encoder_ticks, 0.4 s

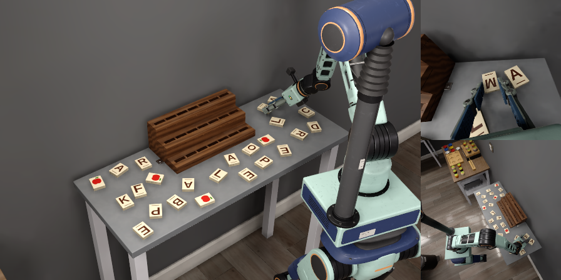R joints 7 46 -7 109 -74 -35 38, 642 8 26, 58 39 -72, 55 -83 -1, 39. Torso joints 382. Base. Camera -923 831 1245, 74 -27 -62, -34 -94 0
2125,2577,1968,3288,1206,1645,2484,39,382,0,0,2048

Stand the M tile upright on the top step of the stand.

2118,2490,1987,3378,1324,1658,2514,30,382,0,0,2048
